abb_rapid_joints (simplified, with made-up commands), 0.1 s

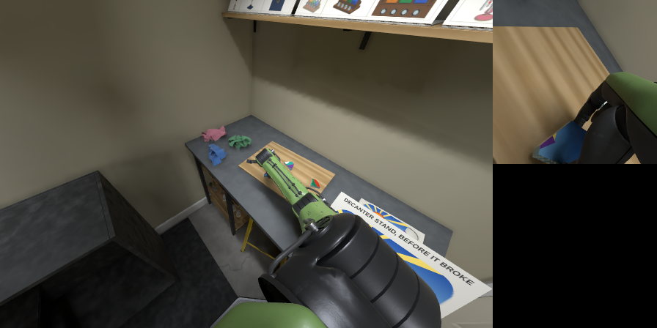R joints 18 37 70 -74 51, 491 -551 53, -14 -8 -99, 48 -88 0, 30, tips 15 16 124, 15 77 125, 7 44 64, -10 42 57. Torso joints 790. Base. Head -40 45. Camera 112 -58 730, 54 -45 -71, -64 -77 0
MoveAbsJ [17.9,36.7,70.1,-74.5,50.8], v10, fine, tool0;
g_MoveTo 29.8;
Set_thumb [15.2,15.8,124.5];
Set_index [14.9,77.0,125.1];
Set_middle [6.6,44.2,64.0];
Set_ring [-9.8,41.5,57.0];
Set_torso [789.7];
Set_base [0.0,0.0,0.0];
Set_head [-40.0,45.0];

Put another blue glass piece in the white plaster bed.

MoveAbsJ [18.0,36.8,70.2,-74.6,50.8], v10, fine, tool0;
g_MoveTo 14.8;
Set_thumb [16.0,27.8,122.2];
Set_index [16.0,65.6,123.3];
Set_middle [6.6,45.0,62.5];
Set_ring [-9.8,42.1,56.5];
Set_head [-39.8,45.0];
